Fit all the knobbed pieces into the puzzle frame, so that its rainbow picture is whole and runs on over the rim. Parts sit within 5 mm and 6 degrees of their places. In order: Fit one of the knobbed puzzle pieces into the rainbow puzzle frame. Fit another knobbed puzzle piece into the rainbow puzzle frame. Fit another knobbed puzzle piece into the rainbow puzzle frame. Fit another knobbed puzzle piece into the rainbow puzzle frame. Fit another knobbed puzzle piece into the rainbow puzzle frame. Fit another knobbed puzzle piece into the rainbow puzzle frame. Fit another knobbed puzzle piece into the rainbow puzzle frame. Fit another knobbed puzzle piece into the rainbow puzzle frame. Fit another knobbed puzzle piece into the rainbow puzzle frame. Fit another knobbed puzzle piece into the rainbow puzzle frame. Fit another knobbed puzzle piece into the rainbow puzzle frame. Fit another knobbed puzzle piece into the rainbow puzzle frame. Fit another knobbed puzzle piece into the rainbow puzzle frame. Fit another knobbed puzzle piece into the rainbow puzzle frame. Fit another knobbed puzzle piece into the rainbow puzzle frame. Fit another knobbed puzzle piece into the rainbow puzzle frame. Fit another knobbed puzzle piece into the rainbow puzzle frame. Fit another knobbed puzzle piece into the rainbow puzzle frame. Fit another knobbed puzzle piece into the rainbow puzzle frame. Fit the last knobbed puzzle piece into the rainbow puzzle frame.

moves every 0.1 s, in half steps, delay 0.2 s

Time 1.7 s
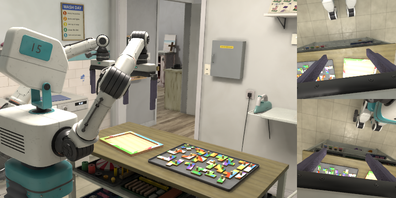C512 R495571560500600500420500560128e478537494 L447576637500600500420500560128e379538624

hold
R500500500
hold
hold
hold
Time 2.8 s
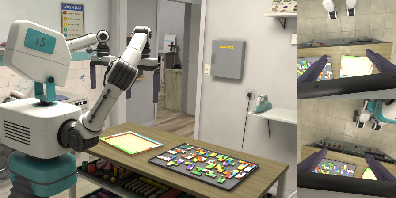C512 R498567572500600501417500556128e483531502 L447572647500600501417500556128e379532629

B552502544
B545502538
B533501528
B518501515
hold
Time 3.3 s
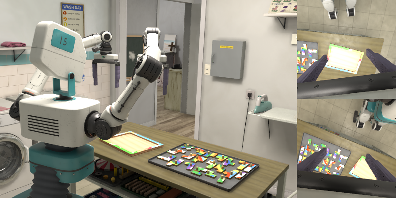C512 R508568614500600500409500542128e504531542 L446573680500600500409500542128e381532651

L499496491 B499500500
B499499501
B502500502
B504500503
R500500500 B506500504
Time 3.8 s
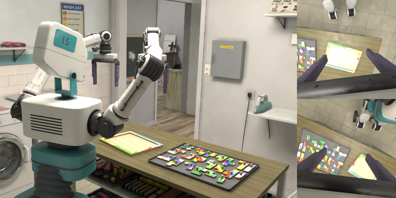C512 R508567618500600500409500540128e507531549 L445572682500600500408500540128e381532655

B506500505
B506500505
B507500506
B508500507
B508500507
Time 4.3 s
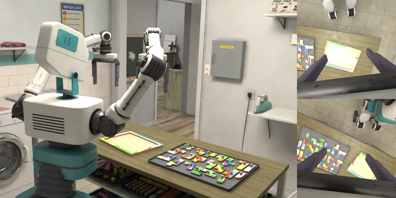C512 R509567622500600500408500539128e508531553 L444572686500600500408500539128e380532657

B509500507
B509500508
B510500508
B510500508
B510500509
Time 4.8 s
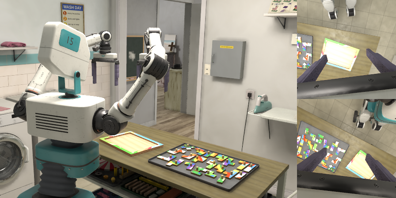C512 R509567630500600500407500536128e511531561 L443572691500600500407500536128e380532660

B510500509
B511500509
B511500509
B511500509
B510500509
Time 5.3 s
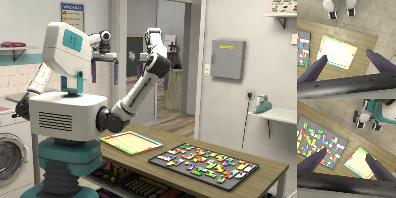C512 R510567639500600500406500533128e514531569 L442572698500600500406500533128e380532665

B510500508
B510501508
B510501508
B509500508
B508500507
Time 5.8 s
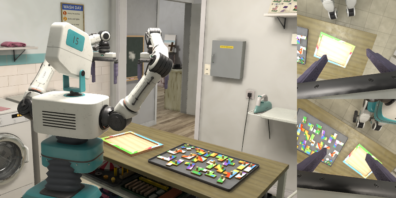C512 R510567647500600500405500530128e516531578 L440572704500600500405500530128e379532669

B508500507
B507500506
B507500506
L500500500 B506500505
B505500504
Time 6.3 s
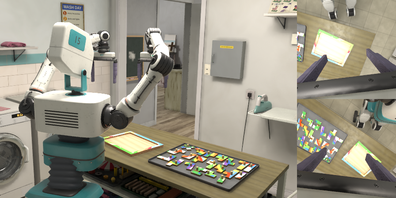C512 R510567654500600500404500527128e518531586 L438572709500600500404500527128e378532673

B504500503
B503500503
B502500502
B502500502
hold
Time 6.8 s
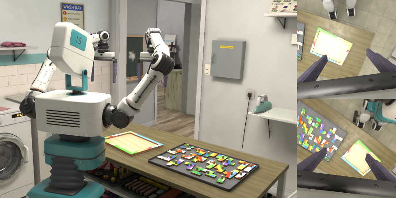C512 R510567658500600500403500526128e519531590 L437572712500600500403500526128e378532675

hold
hold
hold
hold
hold
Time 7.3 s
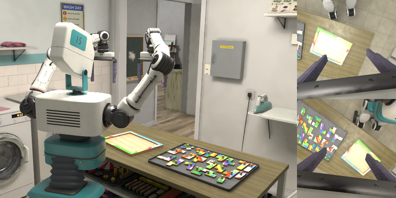C512 R510567658500600500403500526128e519531591 L437572712500600500403500526128e378532675

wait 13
R503500499
R505500498503502503500
R512498496506506507500
R520498493508510507500e512514477
R528498490511512511500e515518469
R533500487513514516500e521526463
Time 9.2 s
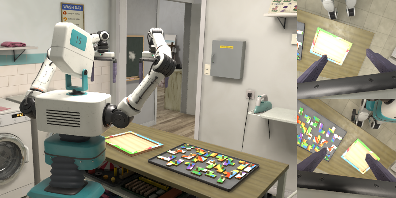C512 R512567658497600503404496529128e521532589 L437572713500600500403500526128e378532675

R538502487516516519500e525536458
R542506487519518523500e529544455
R544510487520518525500e533552455
R545514490519518527500e536560458
R543520496520518532500e539568466
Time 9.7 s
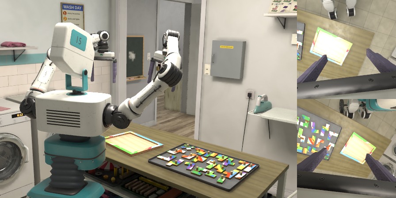C512 R522568654480596520412474540128e527541579 L437572713500600500403500526128e378532675

R540526501521516534500e540576471
R535530510520512536500e539580479
R527534519517508537500e540584492
R516536530517506539500
R504538543515502538500e537586519
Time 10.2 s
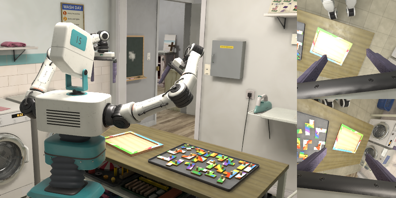C512 R533575655455579542433439543128e538561570 L437572712500600500403500526128e378532675

R494538553511496537500e535582536
R483540564508494533500e537582554
R473546578503490529500e531574568
R464558585496488520500e525560581
R460576588488490508500e519546587 Le501498498
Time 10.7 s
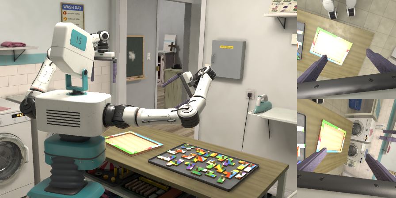C512 R531585669430553548459415534128e548585577 L437572712500600500403500526128e378532675

R461590586483490493500e514532590
R463602582480488481500e507520595
R468614575474490472500e499510592
R478614565476490464500e494502586
R487610553478490459500e489494580
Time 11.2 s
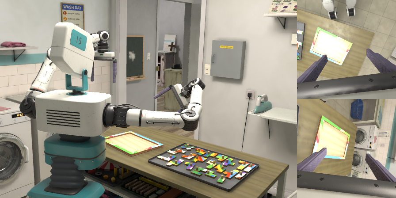C512 R521609693427561531453422541128e553597602 L437572713500600500403500526128e378532675

R497598544479490455500e486484576
R506582539482492454500e484480571
R513566533486492455500e478480565
R519552529489492457500e479480556
R524538527491492458500e479476547
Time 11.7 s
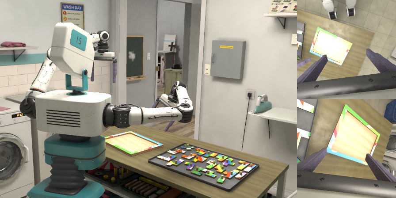C512 R519636706456589510424457548128e549594625 L437572713500600500403500526128e378532675

R524526525494494461500e480472539
R523516522496494466500
R523508518496496473500
R519504512498498478500
R513502510500498485500e492488514
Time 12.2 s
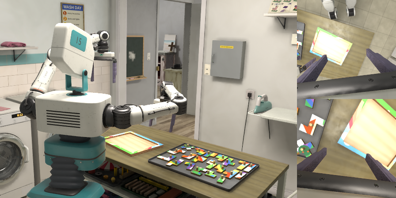C512 R525644713490599501411490544128e543588638 L437572713500600500403500525128e378533675

R507502505499498491500e495488507
hold
R500500500
hold
hold
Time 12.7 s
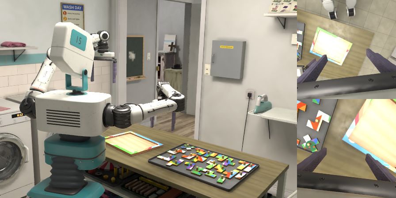C512 R528644715500600500410500543128e541586641 L437572713500600500403500526128e378532675

R519502486501506498460 L492500499
R542506470503512497460 L484500498e477500508
R564506454505518498460 L475500497e467500513
R576506444505522498460 L471500497e462496508
R582508440503524497460 L467498495e461492501
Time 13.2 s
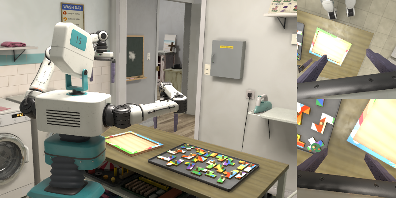C512 R534645710501600501412500548111e544586637 L435572712500600500403500526128e376532675

R583510439503524497460 L461500495e458492496
R583508439503524497465 L457500495
R584508441504524495500 L457500495
R584508441504524495500 L455500495
R585508439504524495500 L450500495
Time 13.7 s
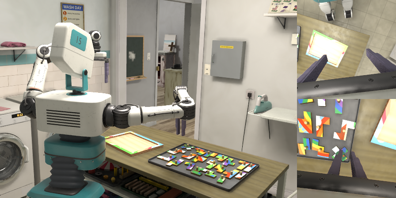C512 R557647694505600505426500567026e551589618 L424572711500600500403500526128e364530676

R583508439504524495500 L448498494
R583508439502524494500 L448500494
R585510439502524494500 L448500494
R584510441502524494500 L448500494
R585508439503524493500 L450500495e452510502
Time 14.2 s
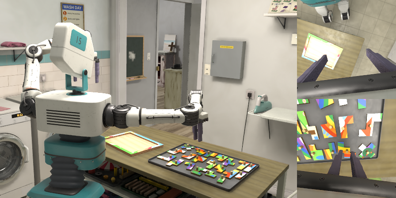C512 R580649677510599507443500582026e553592602 L411572710500600500403500526128e350530675

R585506439503524493500 L450500495e454512501
R585508439502526494500 L448500494e457510494
R583510439502526494500 L451500493e459508490
R585508439501524492500 L453500494e461508491
R586508437501524492500 L454500497e465510490
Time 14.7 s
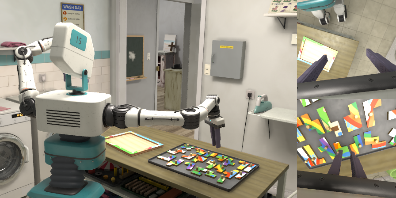C512 R603652660517598507464500593026e552593593 L396572708500600500403500526128e337532674

R583512439500524494500 L457500495
R582514440500524494500 L461498495
R575518448501522492500 L465498497
R562522458500518494500 L469500496
R542524471500512496500 L475500497
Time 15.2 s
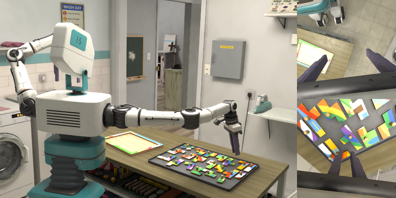C512 R626655643523597503487500599026e552593593 L385572707500600500403500526128e327535671

R526524484500506496500 L481500499
R511516494 L489500500
hold
R500500500500500500500
hold
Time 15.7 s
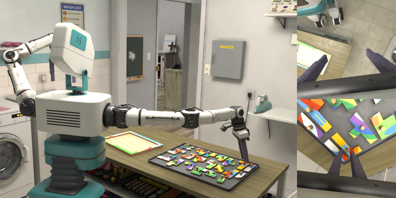C512 R635660638526596501495500600026e553594598 L379572706500600500403500526128e322537670

hold
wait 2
R502516501
R502530501
R500528500
R500516500
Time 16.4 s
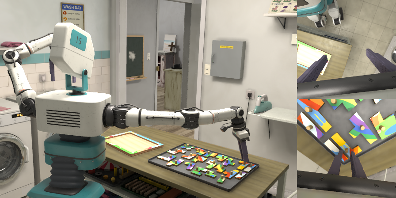C512 R635662638526596501495500600026e553595598 L379572706500600500403500526128e322537670

hold
hold
R500500500500500500474
hold
hold
hold
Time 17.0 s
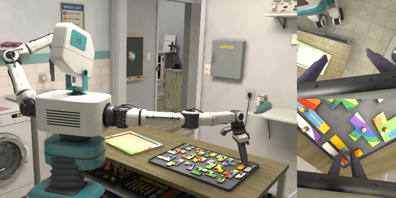C512 R635666638526596501495500600026e553596598 L380572706500600500403500526128e322537670

hold
hold
R500496500
R500474500
R497450503500502500500
R477440514500514500500
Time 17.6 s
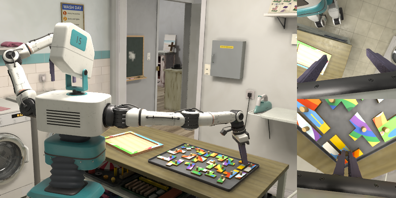C512 R635665637526596501495500600010e553595598 L380572706500600500403500526128e322537670

R456442530500526500500
R442460537500532500500
R434482540499536502500
R433496542499538502500
R433500544500538500500e501492513
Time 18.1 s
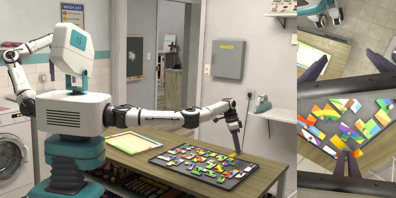C512 R625651644527596496515500599010e553593595 L379572706500600500403500526128e322537670

R431502543500538500500e500492517
R431502543501538503500e501494524 Le498500499
R433500544501538503500
R433498544502538501500
R431500543500538500500
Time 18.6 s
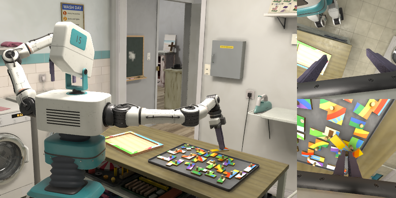C512 R606651656523596487549500587010e553592599 L379572706500600500403500526128e322536670

R433502542500538500500
R433500544499538502500
R431500543501538503500
R433500542502538501500e494492543
R433500542500538500500
